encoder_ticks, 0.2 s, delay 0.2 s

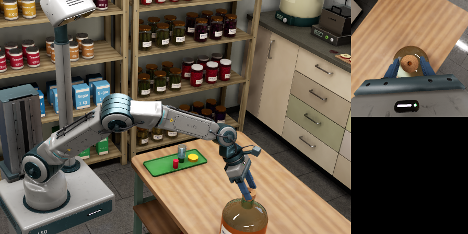R joints -30 42 35 76 -47 45 -133, 534 528 1078, 43 29 -86, 54 -84 -1, 54. Torso joints 553. Base. Camera 1416 -492 2107, -69 53 -50, 58 81 6
1703,2529,2442,2913,1510,2556,531,54,553,0,0,2048

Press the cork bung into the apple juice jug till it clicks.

1706,2524,2450,2898,1520,2575,517,54,553,0,0,2048
